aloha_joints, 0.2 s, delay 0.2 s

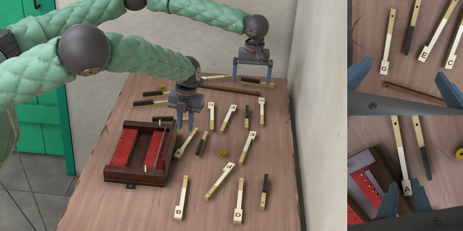R joints 122 6 -127 95 -56 60 -9, 745 133 95, 0 -1 -100, 98 -21 0, 24. L joints 107 43 -110 71 -76 86 -65, 956 407 140, 0 0 -100, -100 1 0, 110. Torso joints 545. Base. Camera 892 -1284 1024, -11 84 -53, 99 13 1
[1.865, 0.744, -1.921, 1.232, -1.327, 1.498, -1.142, 1.00, 2.133, 0.106, -2.210, 1.652, -0.981, 1.044, -0.163, 0.22, 0.545, 0.000, 0.000, 0.000]

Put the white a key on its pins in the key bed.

[1.865, 0.744, -1.921, 1.233, -1.328, 1.498, -1.142, 1.00, 2.097, 0.067, -2.229, 1.629, -0.999, 1.003, -0.092, 0.22, 0.544, 0.000, 0.000, 0.000]
